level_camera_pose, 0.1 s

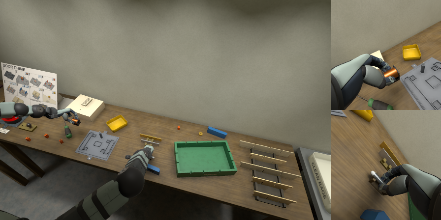R -66 948 515, 0 100 1, 24 -1 97, 6, tips 13 31 104, 20 49 105, 6 50 104, -8 34 53. L -509 822 672, 46 88 -11, -26 1 -96, 18, tips 13 -23 104, 19 -54 105, 5 -55 105, -9 -36 47. Base. Camera 972, 3 72 69, 100 -5 0
R484737379500600501524499597006t500500500i500500500m500500500r500500500 L373705418546588489474501404018t500500500i500500500m500500500r500500500 B500500500

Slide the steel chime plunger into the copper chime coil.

R484737378500600501524499597000t502515495i498490496m499493497r500500498 L373706418546588489474501404003t503471488i498513495m499515493
